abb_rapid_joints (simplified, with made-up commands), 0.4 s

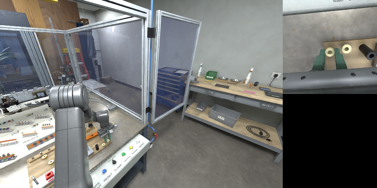R joints 31 49 81 0 50 -32, 487 -337 39, 0 0 -100, 0 100 0, 21. Torso joints 432. Base. Camera -106 -70 707, 61 -67 -42, -74 -67 0
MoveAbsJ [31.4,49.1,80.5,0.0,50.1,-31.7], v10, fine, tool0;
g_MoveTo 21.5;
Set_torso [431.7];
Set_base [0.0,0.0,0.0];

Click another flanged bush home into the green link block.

MoveAbsJ [28.6,42.4,81.6,0.0,55.7,-28.8], v200, fine, tool0;
g_MoveTo 12.4;
Set_base [0.0,-0.1,0.0];
